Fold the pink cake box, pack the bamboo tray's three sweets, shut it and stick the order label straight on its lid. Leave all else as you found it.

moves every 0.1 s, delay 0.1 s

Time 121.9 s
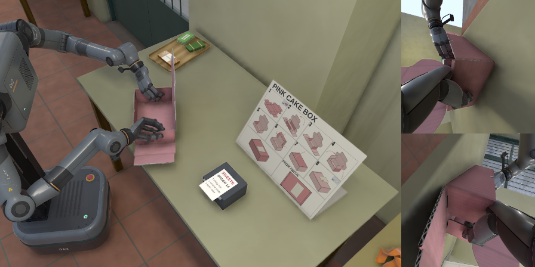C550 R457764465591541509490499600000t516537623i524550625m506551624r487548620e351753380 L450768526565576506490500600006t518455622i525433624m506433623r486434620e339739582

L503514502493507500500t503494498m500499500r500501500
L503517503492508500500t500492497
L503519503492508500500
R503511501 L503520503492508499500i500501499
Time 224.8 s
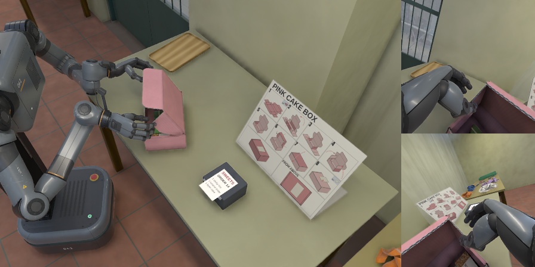C550 R451734453576547546557488418031t517523624i526571625m506571625r485571621e363748378 L445733517584546472462513408032t517477623i526429624m506429624r485429621e339755564

R510486490492487510500t500489500r499511500 L506490525507513507500t500517500i502484500m500483500r499485500e494478532
R510486490492486510500 L506490525508514507500t500518500i502483500m500483500r498483500
R510486490492486510500 L507490524508514507500t500516500i502483500m500483500r498483500
R510487490492487511500 L507490524508514507500t500517498i501487500m500483500r499485500
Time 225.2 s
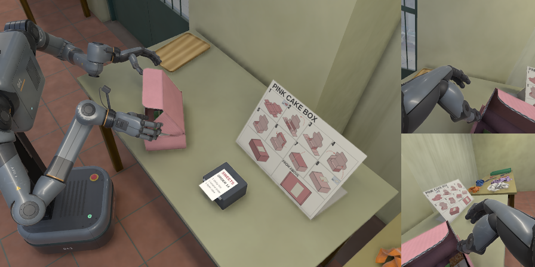C550 R455729449559561552572489431056t517511624i527583625m506583625r484583621e367739369 L447730527573557462444517419069t517496624i527410625m506410624r484411621e337746577

R510486490492487511500 L508491523507514508500i501492500
R510487490492487511500 L510494521506514508500i501495499r499493500
R511487490492487510500 L516499514502515507500e505472519
R510487493492487510500 L522504508499515507500e511475514
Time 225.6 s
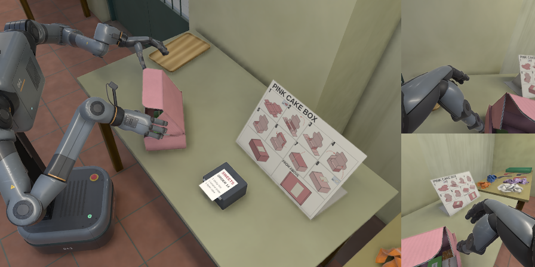C550 R459723444534577553587496450057t517510624i527583625m506584625r484584621e372729364 L451727537554570453424517437096t517512622i529396624m506393624r482394621e336734589

R507487505490487508500 L524507505498515507500
R504487517488488505500 L524508504497515507500i500499500
R502488524486489503500 L523508505497515508500
R501488526486488503500 L522508505497515508500
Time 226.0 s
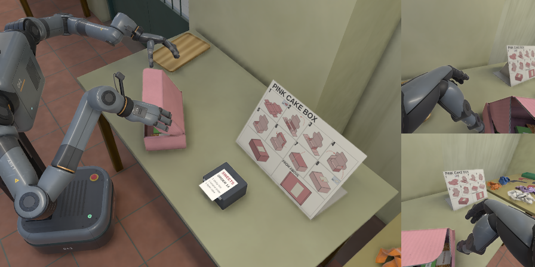C550 R461719446518587546594499466057t517510624i527583625m506584625r484584621e382719365 L460729538536573442411508454096t517513622i529394624m506393624r482393621e342723594

R501488525486488503500 L522508504497516507500
R501489524486488503500 L522508502497516507500
R501489524486488503500 L521509502498515508500
R501489525487488503500 L520509502498515508500
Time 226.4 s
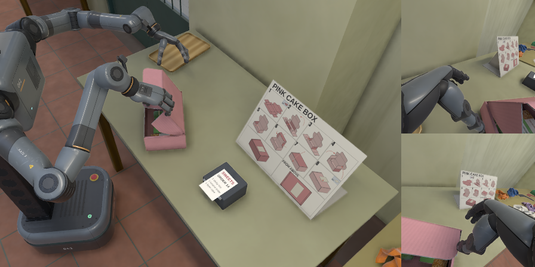C550 R461713457505596526599498487057t517510624i527583625m506584625r484584621e396711374 L470733540510573432402494480096t517513622i529395624m506393624r482393621e354717593

R500490525487488503500 L520508502498516507500
R499491525487489503500 L518507500498515506500
R498493528488490502500 L510503499499509504500
R497497533491492501500
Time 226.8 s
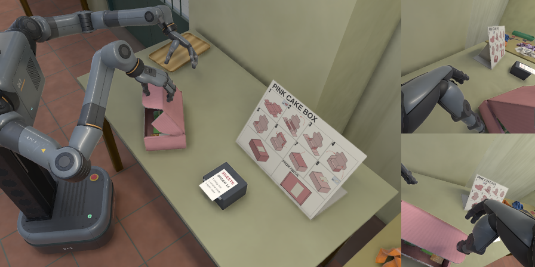C550 R461709468498600506600502504057t517510624i527583625m506584625r484584621e406702386 L477736540486570430401483502096t517513622i529395624m506393624r482393621e370715586

R493502541495495501500 L499500501
R491507544
R494506529
hold
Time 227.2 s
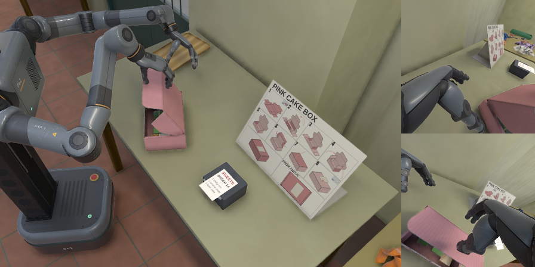C550 R459710483496600498599504510057t517510624i527583625m506584625r484584621e413699401 L477736541486570430402483503096t517513622i529395624m506393624r482393621e372715584

hold
R500500498
hold
hold
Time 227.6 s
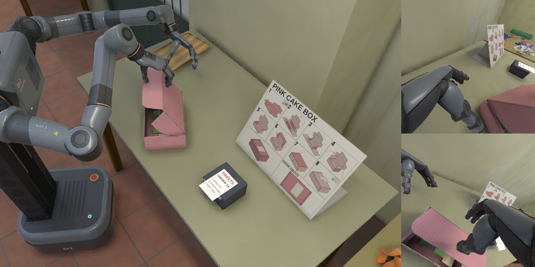C550 R458711485496600499599504510057t517510624i527583625m506584625r484584621e413699402 L477736540486570430402483503096t517513622i529395624m506393624r482393621e372715585

L500500501
R500500500
hold
hold
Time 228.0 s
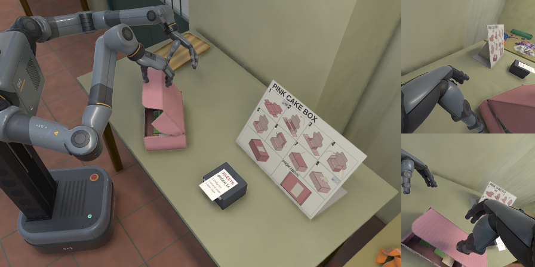C550 R458711485496600499599504510057t517510624i527583625m506584625r484584621e413699402 L477736541486570430402483503096t517513622i529395624m506393624r482393621e371715585

hold
hold
L500500500
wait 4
R500499499
hold
hold
hold
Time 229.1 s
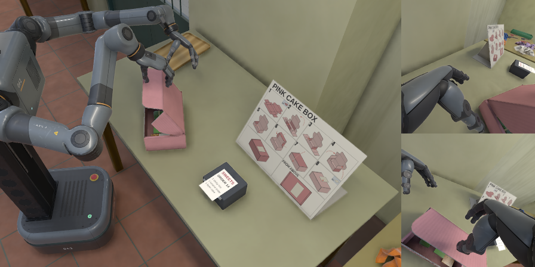C550 R458711485496600499599504510057t517510624i527583625m506584625r484584621e413699402 L477736541486570430402483503096t517513622i529395624m506393624r482393621e371715585

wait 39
R500510501500501498500e499502497 L519504489
R500520501500501496500e497508493 L539507479499501500500
R495521499501501493500e495512489 L547509473
R487517498501501489500 L544511470501501500500
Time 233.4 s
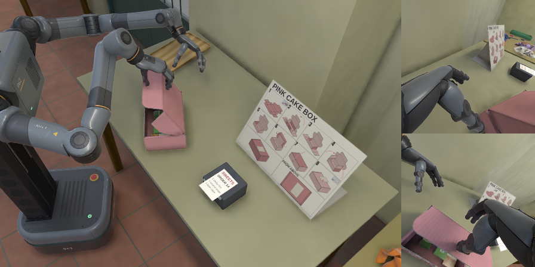C550 R458715486499600499600501509057t517510624i527583625m506584625r484584621e413701401 L485737537485569430402483503096t517513622i529395624m506393624r482393621e380715578

R481515498501500487500 L529513462
R479514498501500486500 L515515454
R479515498501500485500 L509518451
R481515499501500487500 L508520451
